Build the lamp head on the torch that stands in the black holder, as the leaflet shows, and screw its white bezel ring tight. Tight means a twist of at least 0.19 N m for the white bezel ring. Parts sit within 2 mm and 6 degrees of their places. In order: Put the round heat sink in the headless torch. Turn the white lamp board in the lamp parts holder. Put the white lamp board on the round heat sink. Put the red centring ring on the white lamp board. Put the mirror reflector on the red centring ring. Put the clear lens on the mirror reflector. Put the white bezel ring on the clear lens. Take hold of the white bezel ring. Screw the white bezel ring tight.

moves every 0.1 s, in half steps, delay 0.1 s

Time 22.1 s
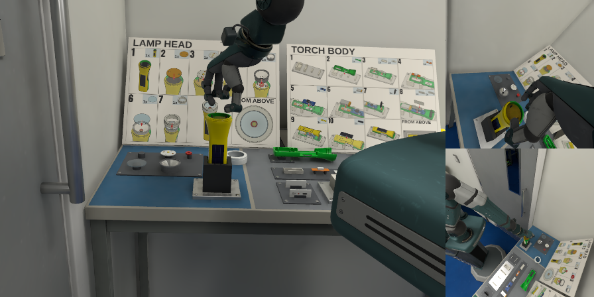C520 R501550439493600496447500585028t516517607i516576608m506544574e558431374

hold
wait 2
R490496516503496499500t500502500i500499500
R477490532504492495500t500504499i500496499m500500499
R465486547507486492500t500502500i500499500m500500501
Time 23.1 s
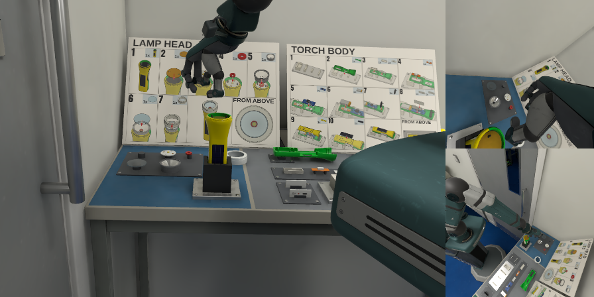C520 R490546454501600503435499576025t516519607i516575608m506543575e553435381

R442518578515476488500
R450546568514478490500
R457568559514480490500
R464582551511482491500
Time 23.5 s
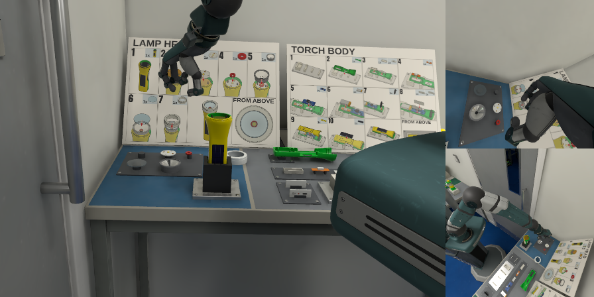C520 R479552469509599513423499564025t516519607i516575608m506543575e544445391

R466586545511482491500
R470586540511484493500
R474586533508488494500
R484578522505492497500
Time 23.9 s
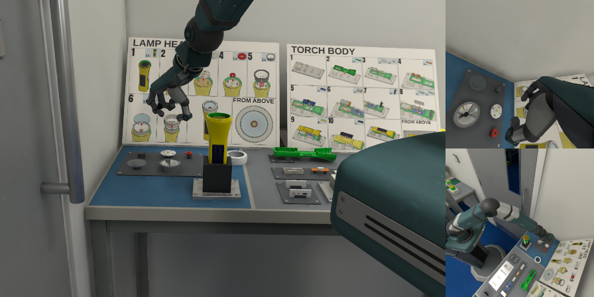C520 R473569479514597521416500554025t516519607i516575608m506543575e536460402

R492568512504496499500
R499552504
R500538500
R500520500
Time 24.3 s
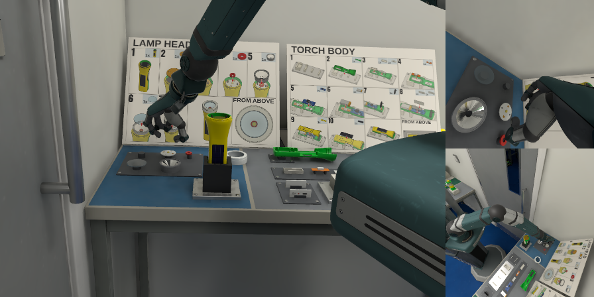C520 R471582482514596523414500552025t516519607i516575608m506543575e531471407

hold
hold
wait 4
R499512497
R499524496
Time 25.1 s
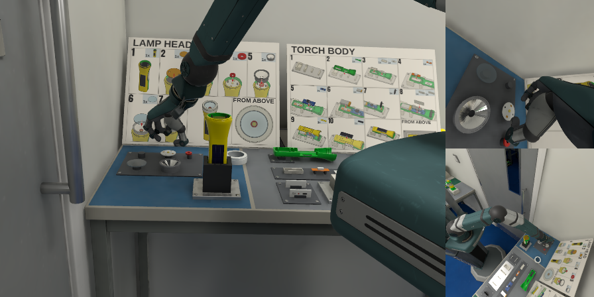C520 R471584482514596523414500552025t516519607i516575608m506543575e531473407

R499528496
R499522497
R500518500
R500512500
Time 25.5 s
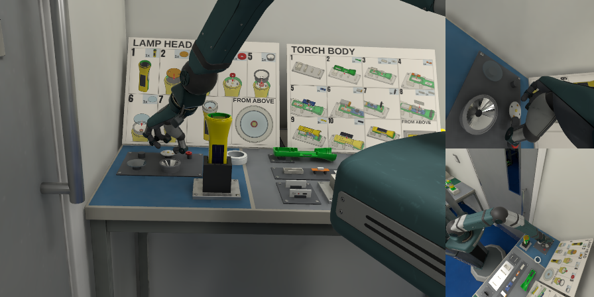C520 R471589481514596523414500552025t516519607i516575608m506543575e530476408

R500506500
R500502500
hold
hold
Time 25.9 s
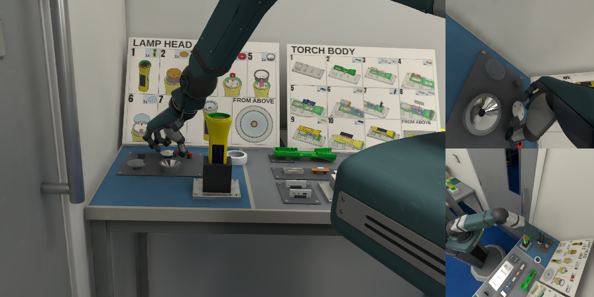C520 R471590481514596523414500552025t516519607i516575608m506543575e530477408

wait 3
Rt501504500i501495500
hold
Ri500495500
Ri500495500
Rt499500500i500498500
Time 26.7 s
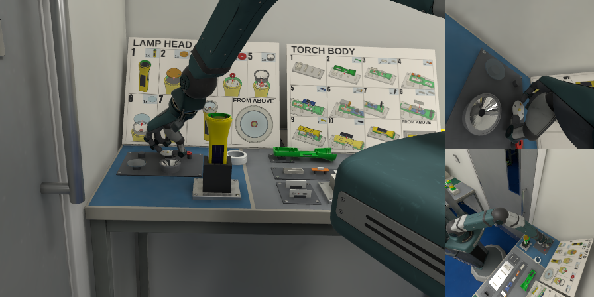C520 R471590481514596523414500552019t517523607i517570608m506543575e530477408

Rt499500499i500499499m500500499
R500500500495506503500m500500497
R502500501487518508500t500503499i500498499
R503500503483528513500m500500497
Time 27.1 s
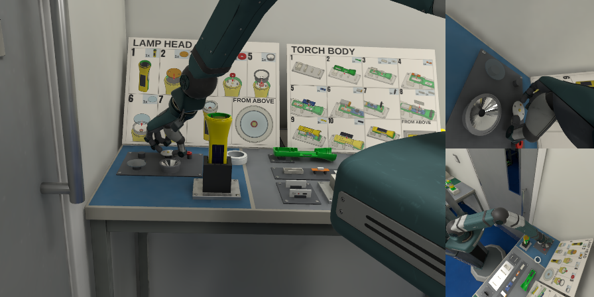C520 R471590481514597522415500553019t516522606i517569607m506544573e530477409

R503500503482532515500m500500497
R503500503482534517500
R501500503482534517500
R501500503484532518500t501501499
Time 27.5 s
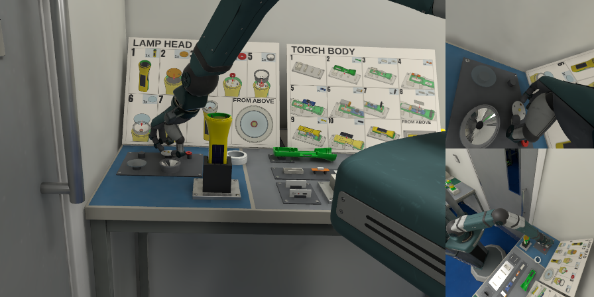C520 R471590481506600507429500570019t517523607i517570608m506544570e530478409

R502500501485532518500
R504500501487532519500
R504500501487532519500
R504502501489532521500
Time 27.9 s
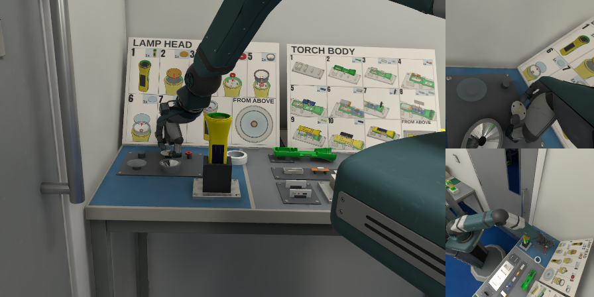C520 R471590481494600496447500585019t518523606i517569608m506544569e531477410

R504502501490532522500
R504502501492524518500
R502500501497512509500
Rt499501500
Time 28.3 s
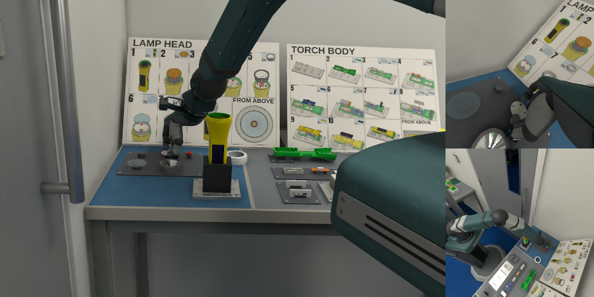C520 R471591481478597492467500594018t518523606i517569607m506544569e532477410

R500500500500500500500
hold
hold
hold
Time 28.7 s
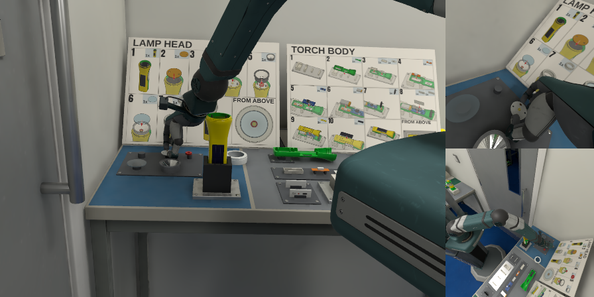C520 R471590481476597492468500595018t517523607i517569607m506544569e532477410

hold
hold
Ri500499500
Rt501500500i500499500
Rt500498500i500502500
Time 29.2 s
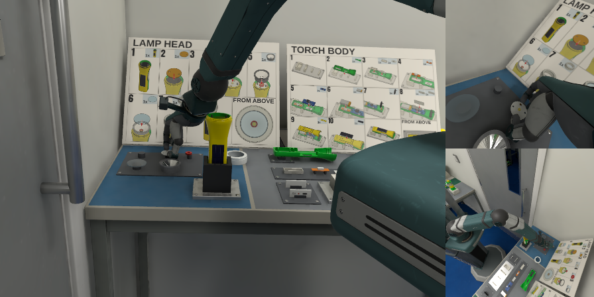C520 R471590481476597492468500595018t517523607i517569608m506544569e532477410

Rt499495500i499504500
Rt499496500i499505500m500500501
Rt499498500m500500502
Ri500501500m500500503
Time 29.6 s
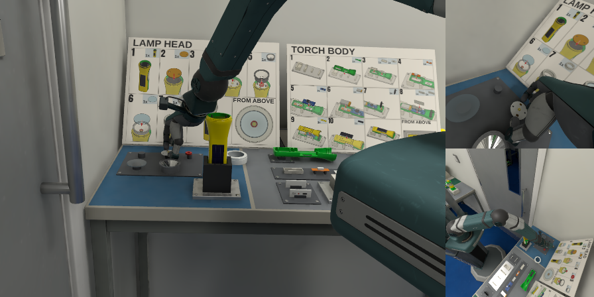C520 R471591481476597492468500595025t517519607i516574608m506544570e532477410

Rt500501500m500500503
R500500500503492492500m500500503
R497500501508474482500
R496498501513462473500
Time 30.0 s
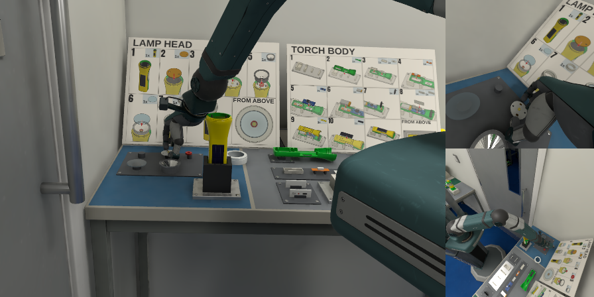C520 R471591481480598492464500593024t517519607i516574608m506543574e532477410

R496498499516456472500
R498498499518456472500
R498500499519456475500
R497500497523456476500
